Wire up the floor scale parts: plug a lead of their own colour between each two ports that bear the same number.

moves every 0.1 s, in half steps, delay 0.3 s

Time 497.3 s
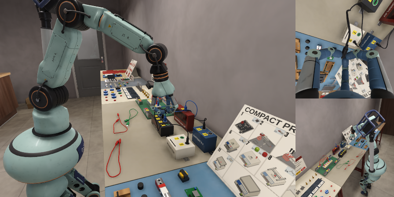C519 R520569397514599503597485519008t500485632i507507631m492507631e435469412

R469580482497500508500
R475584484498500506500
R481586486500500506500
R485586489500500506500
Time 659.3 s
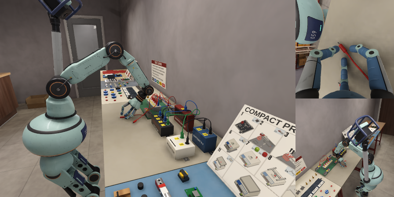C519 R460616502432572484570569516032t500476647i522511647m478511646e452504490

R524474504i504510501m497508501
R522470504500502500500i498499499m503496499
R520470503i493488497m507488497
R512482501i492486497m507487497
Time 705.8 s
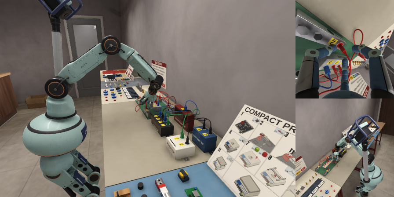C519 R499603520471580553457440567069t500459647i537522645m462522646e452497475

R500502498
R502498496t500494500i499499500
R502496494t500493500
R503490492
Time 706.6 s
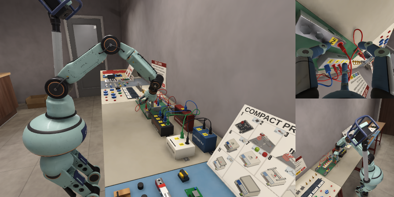C519 R500601519471580553458440568078t500451646i540523647m460523646e451496474

R514458477t500502500
R514454473
R514452473
R514456475
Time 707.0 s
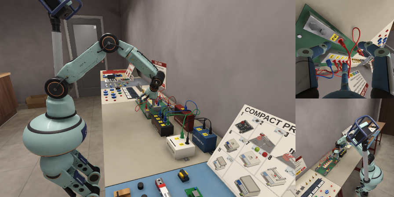C519 R502594515471580553457440567077t500453646i540523647m460523646e450493471

R514460477
R509472485
R502488494
R500498498
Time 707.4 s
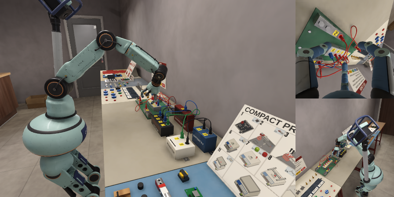C519 R505583509471580553457440568077t500453646i540523647m460523646e448490468

hold
hold
hold
hold
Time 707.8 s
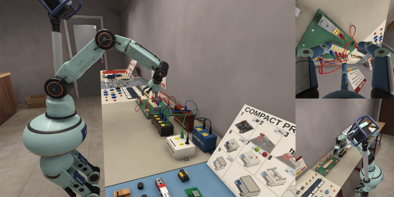C519 R506581508471580553457440567077t500453646i540523647m460523646e448490468

R481490489500502502500
R462478473500508504500
R450472448500522504500
R443474426502538506500
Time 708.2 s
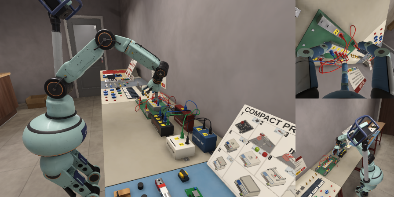C519 R505581508471580553458440568077t500453646i540523647m460523646e447488467

R448480418504546504500
R460488421502548502500
R469494428502548502500
R471496430500548502500
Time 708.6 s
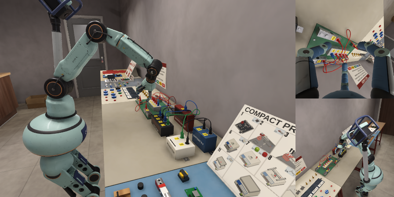C519 R495575495480578559475438574077t500454646i540523647m460523646e433476460

R473496430498548500500
R477498432498548498500
R479500432498548498500
R479502432498548500500
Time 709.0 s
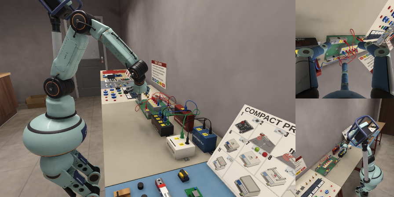C519 R489574479503577563504436577077t500454646i540523647m460523646e421468455

R479502432496548500500
R481504430494550500500
R481506426494550500500
R483508425494546500500
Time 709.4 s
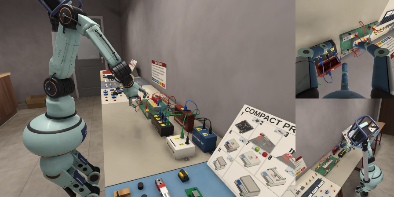C519 R485574463527577557532437571077t500454646i540523647m460523646e410463453

R488510441496534500500
R493512459498522502500
R498508478498510502500
hold
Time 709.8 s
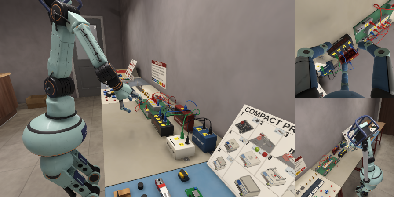C519 R481575447545579542554439557077t500454646i540523647m460523646e404461453

R500500500
hold
hold
hold
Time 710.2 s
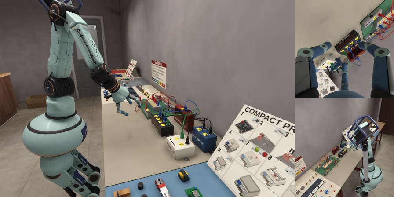C519 R481576443547580538559439554077t500454646i540523647m460523646e405461453

hold
hold
hold
hold
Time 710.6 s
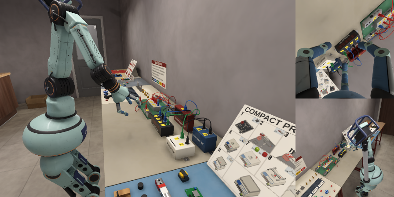C519 R481576443547580538559440554077t500454646i540523647m460523646e405461453

hold
hold
hold
hold
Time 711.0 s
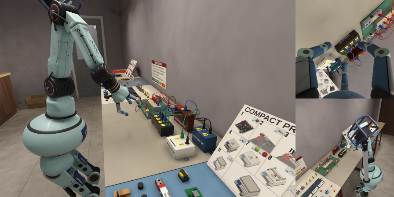C519 R481576443547580538559440554077t500454646i540523647m460523646e405461453

done
